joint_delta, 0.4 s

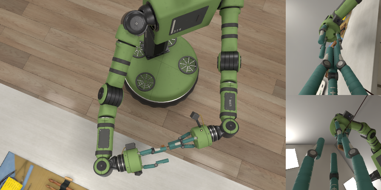R joints 57 40 -13 41 126 -102 -143, 572 -300 161, 17 98 2, -44 10 -89, 42. L joints 66 -19 -26 33 -79 66 -110, 557 -260 155, -11 -99 -3, -86 11 -50, 2. Torso joints 533. Camera 559 -385 1105, -23 10 -97, 38 92 1

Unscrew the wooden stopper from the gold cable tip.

R479532503588521572736500 L499500499503499499502498
